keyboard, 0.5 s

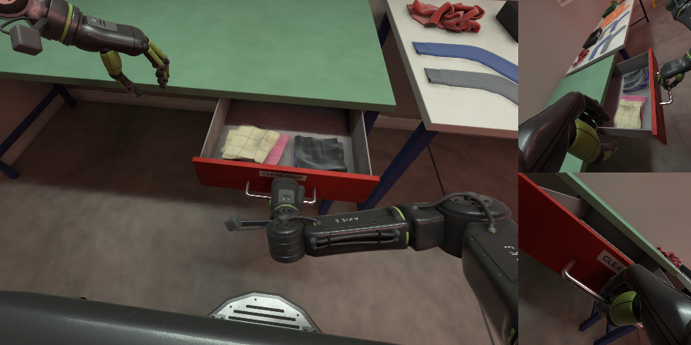R 52 586 313, 3 95 31, 12 -31 94, 0, tips 15 42 123, 21 54 125, 4 54 124, -12 59 120, -28 58 109. L -219 314 424, 13 99 6, -90 14 -42, 34, tips 15 -22 125, 21 -71 126, 4 -71 126, -12 -72 122, -28 -74 109. Base. Head 7 56. Camera 1296, 0 83 56, 100 0 0

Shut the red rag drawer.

R> d4 f1 w39 middle 1 1 1 ring 0 -1 0 L> w1 x1
